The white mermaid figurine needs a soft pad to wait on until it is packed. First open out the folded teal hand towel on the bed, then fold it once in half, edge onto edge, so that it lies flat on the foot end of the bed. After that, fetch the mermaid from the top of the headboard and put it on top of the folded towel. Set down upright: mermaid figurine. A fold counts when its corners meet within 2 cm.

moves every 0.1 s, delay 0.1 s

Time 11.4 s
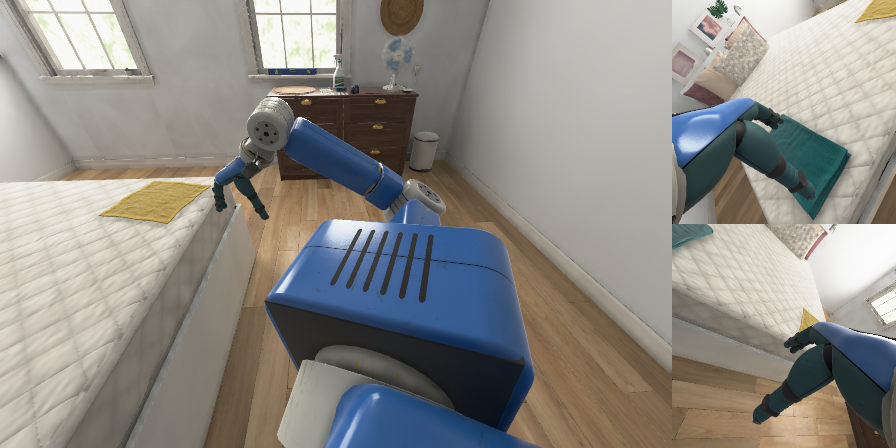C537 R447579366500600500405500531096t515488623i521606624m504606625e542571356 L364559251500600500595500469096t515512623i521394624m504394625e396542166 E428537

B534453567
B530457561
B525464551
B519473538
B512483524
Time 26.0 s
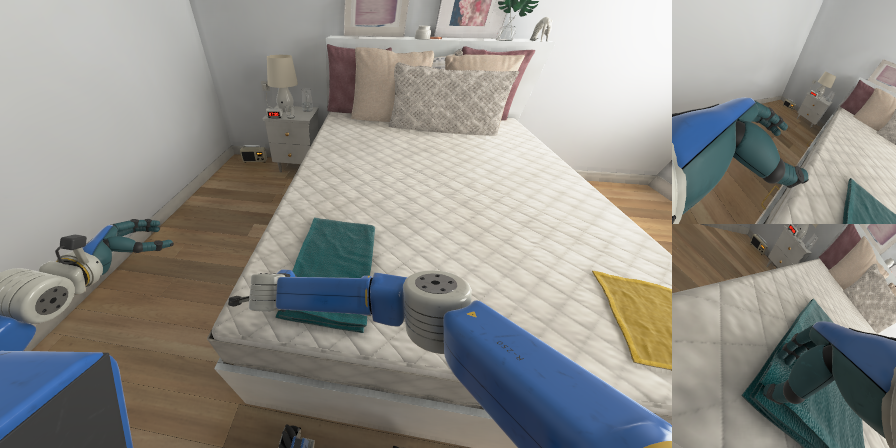C541 R465658347500600500511500599044t515517624i521576626m504576625e541588298 L399598351562543566572500431070t515495624i521411626m504410625e380595220 E509541

Rt500504500i500494500m500495500
Rt500504500i500494500m500495500
Rt500504500i500494500m500495500
Rt500505500i500494500m500495500
Rt500505500i500493500m500495500
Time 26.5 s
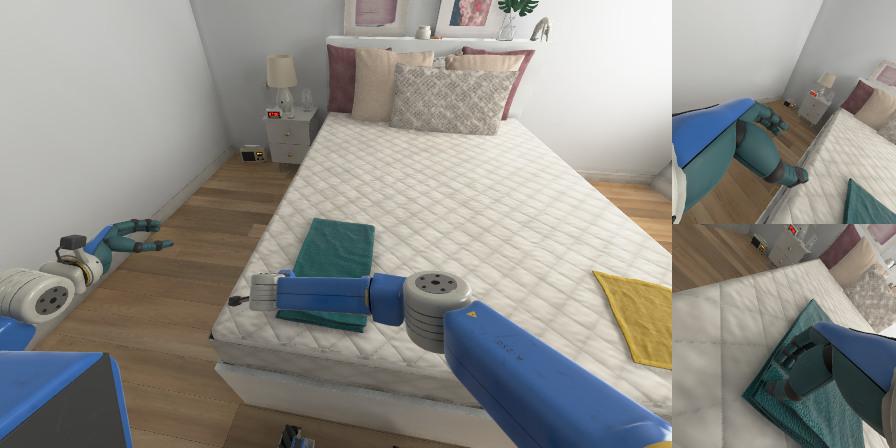C541 R465658347500600500511500599032t515522625i521568626m504569626e541588298 L399598351562543566572500431070t515495624i521411626m504410625e380595220 E509541

Rt500505500i500493500m500494500
Rt500505500i500493500m500494500
Rt500505500i500493500m500494500
Rt500505500i500493500m500494500
Rt500505499i500492499m500494499
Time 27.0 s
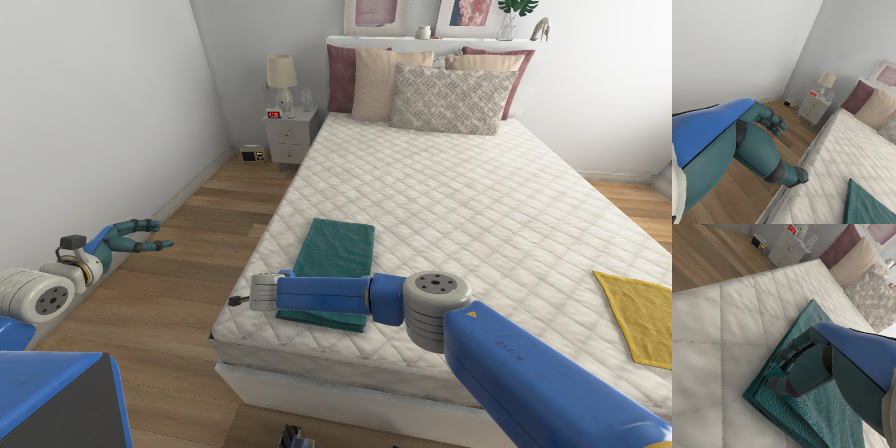C541 R465658347500600500511500599017t515528625i521559626m504562626e541588298 L399598351562543566572500431070t515495624i521411626m504410625e380595220 E509541

Rt500506500i500492499m500494499
Rt500505500i500492499m500494500
Rt500504500i500493499m500495500
Rt500506500i500494498m500495500
Rt500507499m500494499
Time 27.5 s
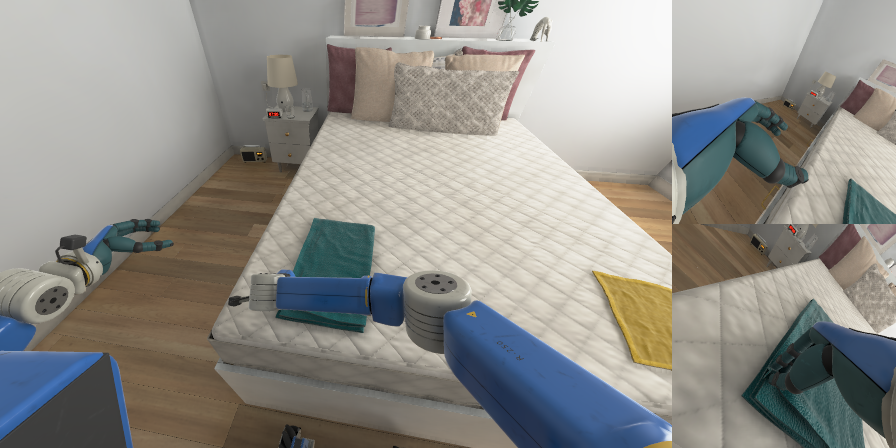C541 R465658347500600500511500599004t515533625i522551626m504554626e541588298 L399598351562543566572500431070t515495624i521411626m504410625e380595220 E509541

R500498499i499498499m500494499
R500495500t500503499m500494499
R500490501t501517494i498489496m500495497e499491504
R501480502t503531487i497479491m500491494e501479510
R502470504t505541479i497473486m501488492e503476511
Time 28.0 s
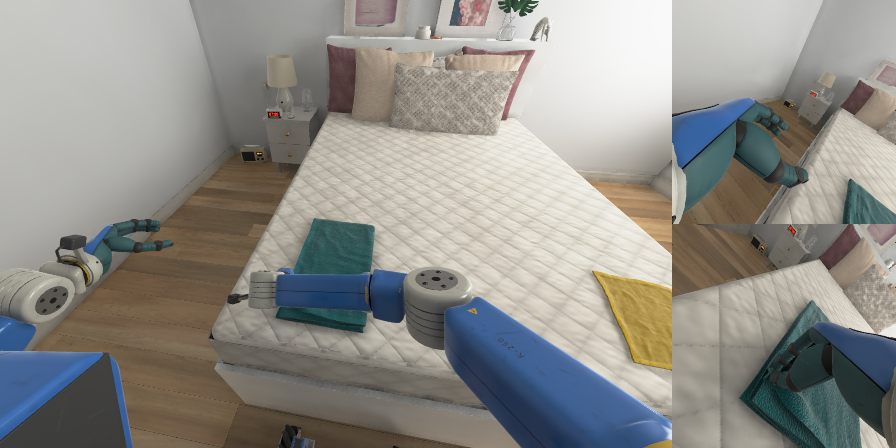C541 R465656347500600500511500599000t515535625i521551626m504550626e541586299 L399598351562543566572500431070t515495624i521411626m504410625e380595220 E509541

R502462505i496473485e504471512
R501461505e503470511
R501466505e502477508
R501475503e502486504
R501486501
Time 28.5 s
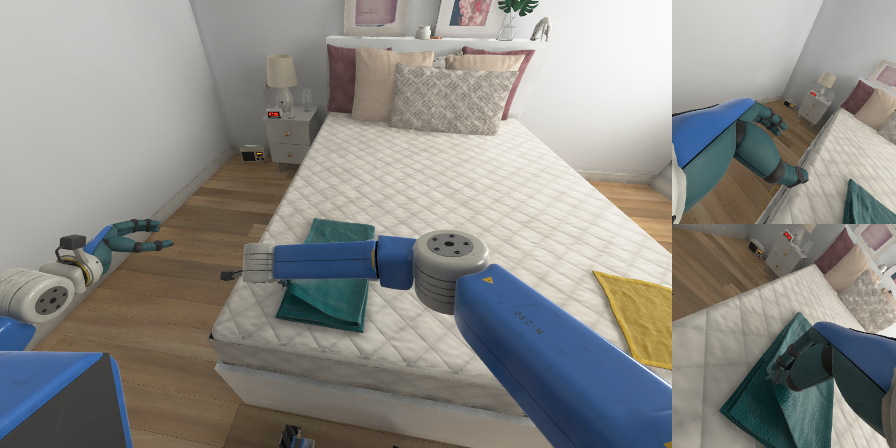C541 R466638350500600500511500599000t513538624i522548625m502549625e543572305 L399598351562543566573500431070t515495624i521411626m504410625e380595220 E509541

hold
hold
hold
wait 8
R503487501502499500500
R505474503505499500500
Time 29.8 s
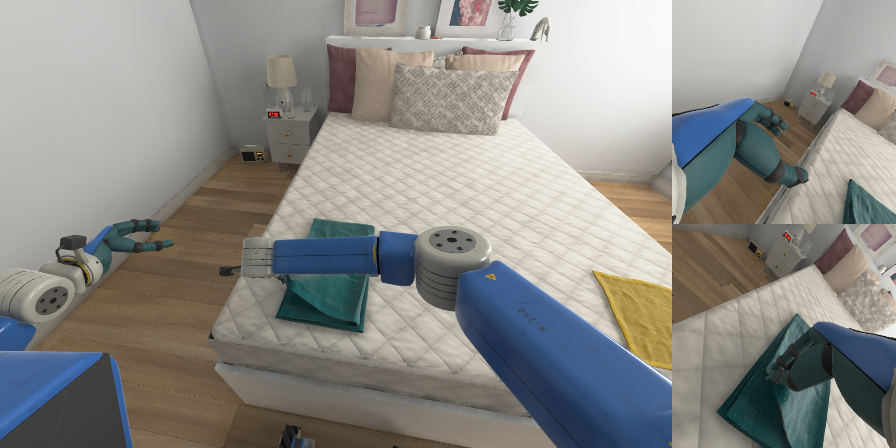C541 R466637350500600500511500599000t513538624i522548625m502549625e544571306 L399598351562543566572500431070t515495624i521411626m504410625e380595220 E509541

R507461505507498500500
R508453505508498500500
R510447506510498500500e514472506
R511445507510498500500e514469505
R510444507510497499500e512468504
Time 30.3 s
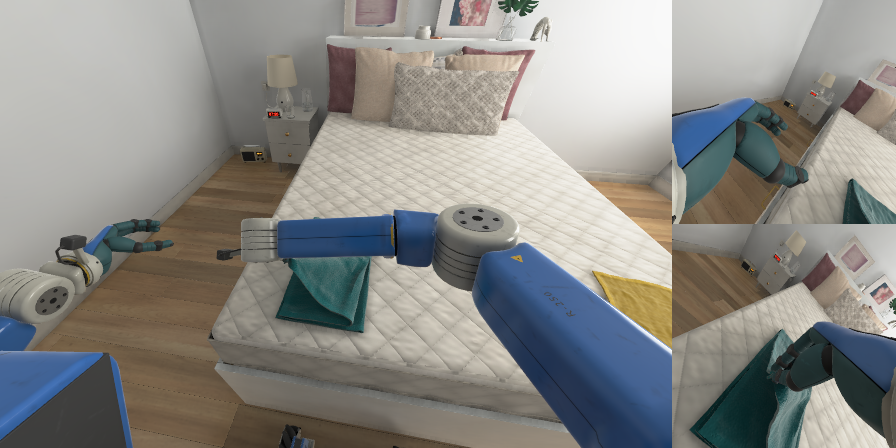C541 R469617354500599513508487599000t513538624i522548625m502549625e550561308 L399598350562543566572500431070t515495624i521411626m504410625e380595220 E509541

R510445507510498499500e513472502
R510444507511498500500e511473501
R511443508511498500500e513469499
R511446507510497499500
R510445507510497499500
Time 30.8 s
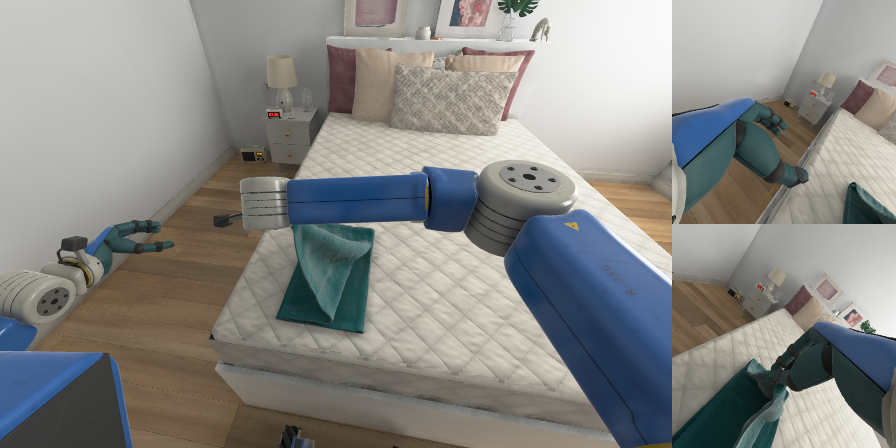C541 R474587359500595532503468595000t513538624i522547625m502549625e558544310 L399598351562543566572500431070t515495624i521411626m504410625e380595220 E509541

R510444507511498500500
R511446507511498500500e511475496
R511445507512497500500e513472494
R512445507512497500500 L502499498
R512446506511499500500 L505502497
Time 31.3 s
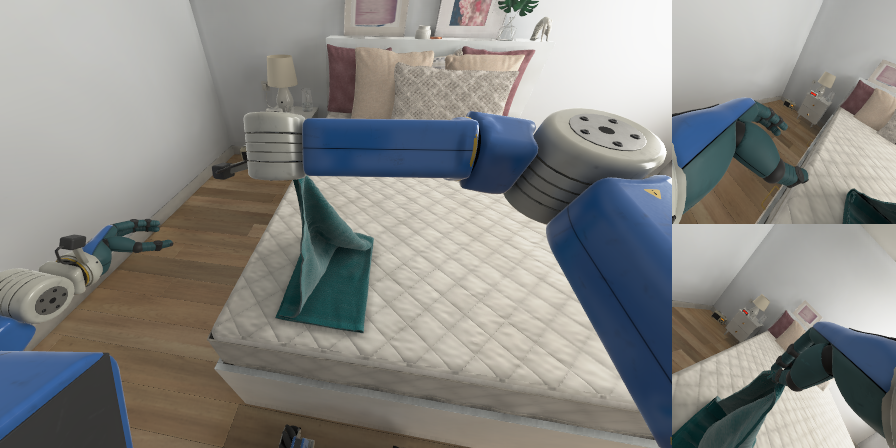C541 R480558364498586550498450586000t513538624i521547625m502549625e565530307 L399598350562543566572500431070t515495624i521411626m504410625e380595220 E509541

R511445507512500500500 L509505495501501499500
R511446507512500500500e506479492 L512508493
R512445506512500500500m503488493e506478491 L514510492501501499500
R512445505513501500500e506480491 L515510491502501499500
R513445506513501500500e505482492 L516511491502501498500
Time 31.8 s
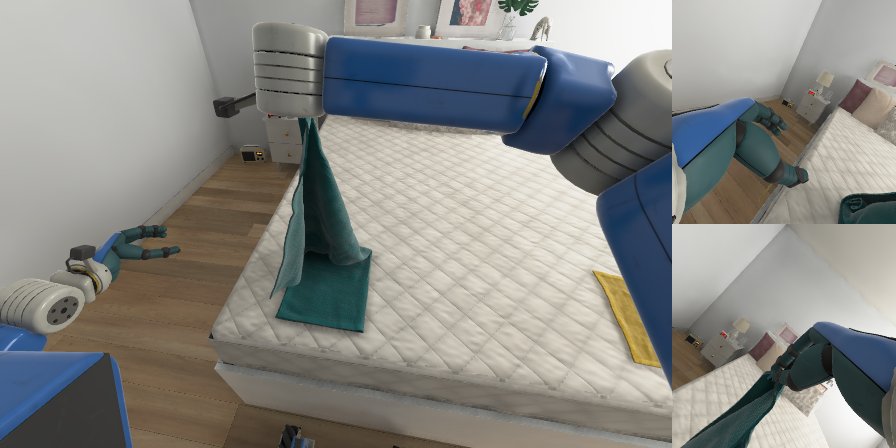C541 R485529369498574567497433574000t513538624i521547625m502549625e570519303 L404602348564541565572500430070t515495624i521411626m504410625e383599218 E509541

R512446506513501500500e504484492 L516512491501501498500
R512446506514501501500e504485492 L516512491501501499500
R512446506514500501500e503486492 L516512491502501499500
R512446506515501500500e502488493 L517512491502502498500
R512445505516501500500e500489494 L518512491
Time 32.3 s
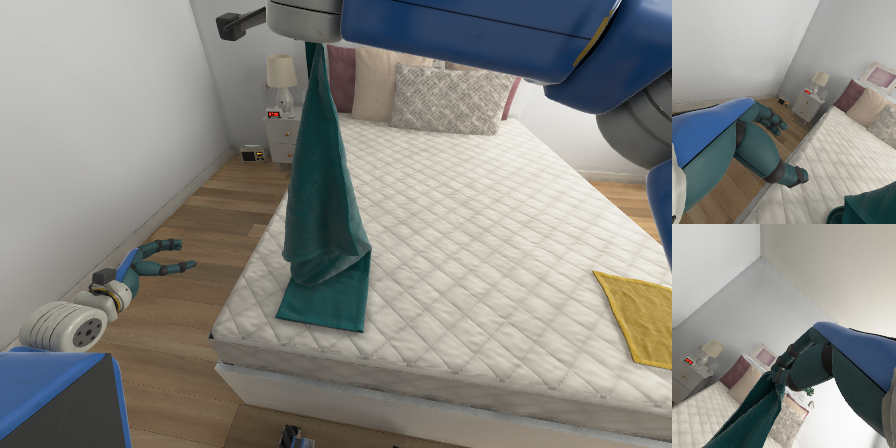C541 R491500374498556583499417556000t513538624i521547624m502549625e573510298 L412609344566537566571500429070t515495624i521411626m504410625e390605213 E509541

R510446504516501500500e499489494 L517511491501501499500
R509445504514500501500e497488494 L518512491502502498500
R509445503511500501500e494487493 L519512491502502498500
R507444502509500500500e490486492 L520513491502501498500
R505443501508500500500e486485492 L521513491502501497500
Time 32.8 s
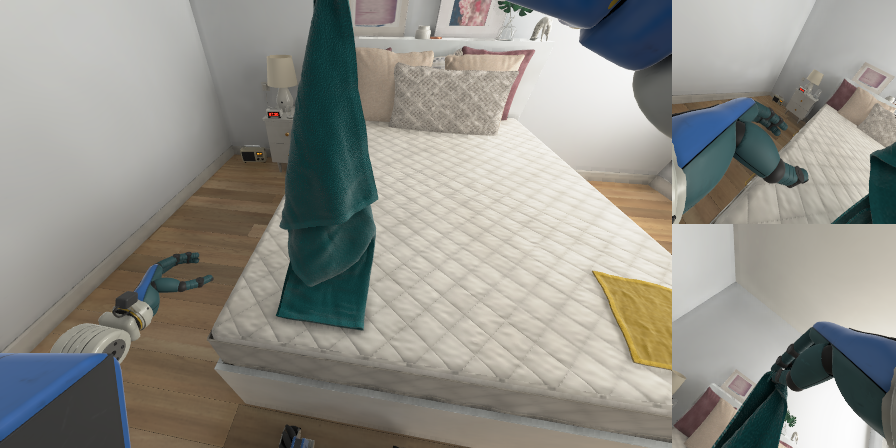C541 R496471378499533594500406533000t513538624i521547624m502549625e572504295 L421616340569533564568500427070t515495624i521411626m504410625e397610208 E509541

R503446499507500500500e484485493 L521512492503502497500
R502451498507500500500e484487493 L519511493503502498500
R501459498507500500500e485490494 L516509493502501498500
R501468498506500500500e487493495 L513506494501501498500
R502477498504500500500 L510504496501501499500
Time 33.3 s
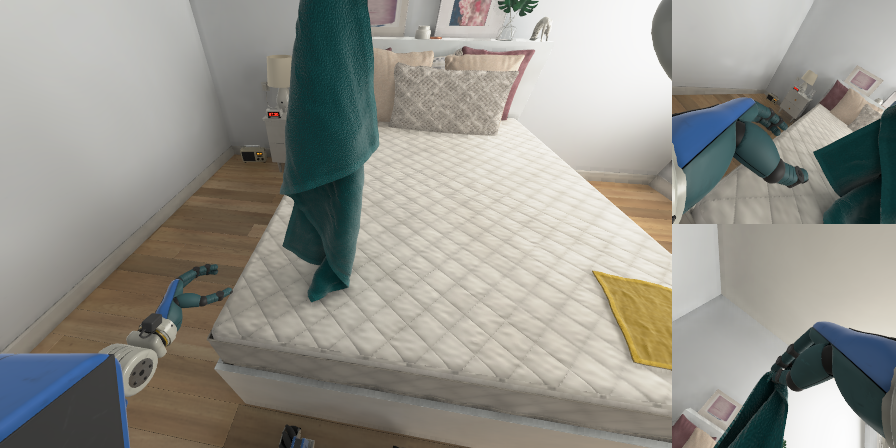C541 R497444379499522598499402522000t513538624i521546624m502549625e564496291 L432623336572527564567500426070t515495624i521411626m504410625e405614205 E509541

R502484498 L507502497
R501491497502500500500 L504500498
hold
hold
hold
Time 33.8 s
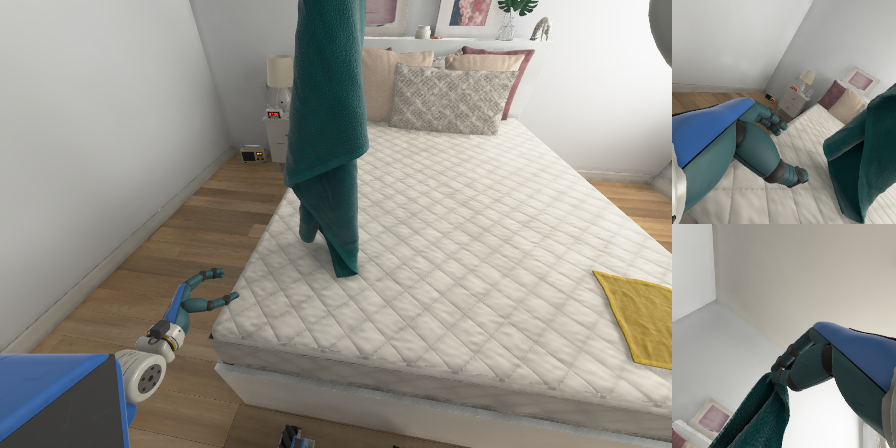C541 R497437379499518598499402518000t513538624i521546624m502549625e561494289 L435625335572526564566500425070t515495624i521411626m504410625e407614204 E509541

hold
hold
R502498497
hold
hold
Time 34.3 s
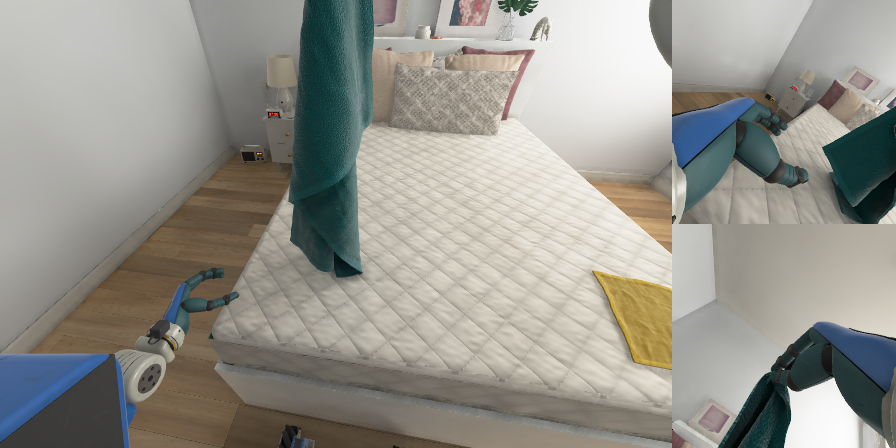C541 R497437379500517598499402517000t513538624i521546624m502549625e561494289 L435625335572526564566500425070t515495624i521411626m504410625e407614204 E509541

hold
hold
hold
hold
R501498497
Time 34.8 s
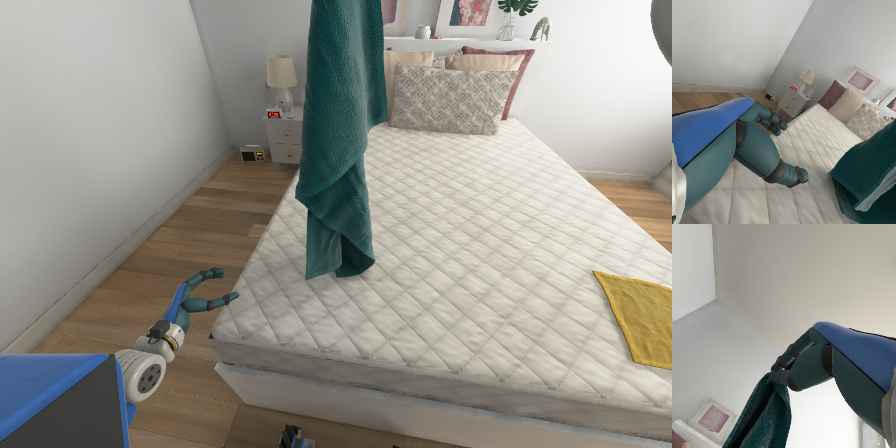C541 R497437379500517598499402517000t513538624i521546624m502549625e561494289 L435625335572526564566500425070t515495624i521411626m504410625e407614204 E509541

hold
hold
hold
hold
hold
